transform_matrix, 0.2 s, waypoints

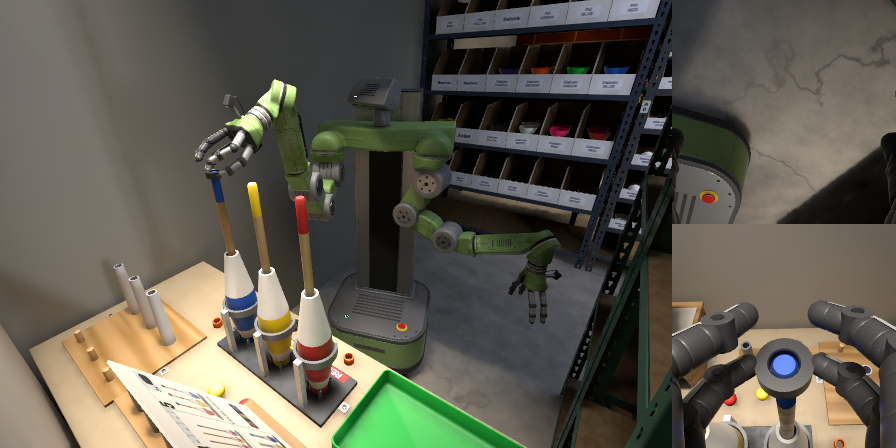R 682 -244 1133, 85 -31 -43, -35 -94 0, 28, tips 19 -22 146, 18 22 147, -18 24 147, -18 -24 147. L 187 561 513, 0 0 -100, 94 33 0, 126, tips 18 74 147, 18 -74 147, -18 -74 147, -18 74 147. Base. Camera 1274 258 1341, -84 -31 -45, -32 95 -5
right matrix: 0.407 -0.346 0.845 0.682 -0.151 -0.938 -0.311 -0.244 0.901 -0.001 -0.434 1.133; gripper: 0.028; thumb: 0.019 -0.022 0.146; index: 0.018 0.022 0.147; middle: -0.018 0.024 0.147; ring: -0.018 -0.024 0.147
left matrix: -0.327 0.945 0.003 0.187 0.945 0.327 -0.004 0.561 -0.005 0.001 -1.000 0.513; gripper: 0.126; thumb: 0.018 0.074 0.147; index: 0.018 -0.074 0.147; middle: -0.018 -0.074 0.147; ring: -0.018 0.074 0.147
base: 0.000 0.000 0.000

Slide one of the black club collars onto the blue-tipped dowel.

right matrix: 0.410 -0.344 0.845 0.683 -0.151 -0.939 -0.310 -0.244 0.900 -0.001 -0.437 1.106; gripper: 0.029; middle: -0.018 0.005 0.141; ring: -0.018 -0.004 0.140
left matrix: -0.327 0.945 0.003 0.187 0.945 0.327 -0.003 0.561 -0.004 0.002 -1.000 0.513
